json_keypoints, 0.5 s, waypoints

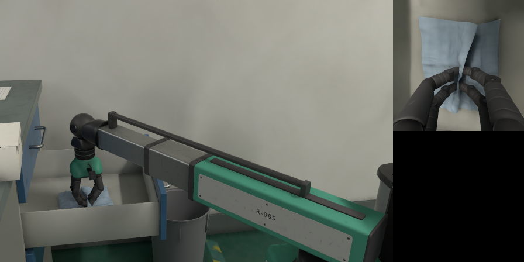R 562 -585 439, 0 0 -100, 95 31 0, 0, tips 18 -3 146, 18 12 146, -18 6 146, -18 -8 146. Camera 459 675 1180, -17 -91 -38, -99 16 4
{"arm": {"points": [562.6, -584.7, 559.2, 552.8, -587.9, 439.2, 571.8, -581.7, 439.2], "thumb": [18.2, -2.9, 146.1], "index": [18.4, 11.8, 146.2], "middle": [-18.4, 6.3, 146.2], "ring": [-18.4, -7.8, 146.3]}}

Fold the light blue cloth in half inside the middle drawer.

{"arm": {"points": [562.4, -584.8, 607.1, 552.7, -587.9, 487.2, 571.7, -581.6, 487.1], "thumb": [18.2, 26.4, 125.5], "index": [18.4, -30.0, 117.5], "middle": [-18.4, -34.1, 115.0], "ring": [-18.4, 33.0, 115.6]}}
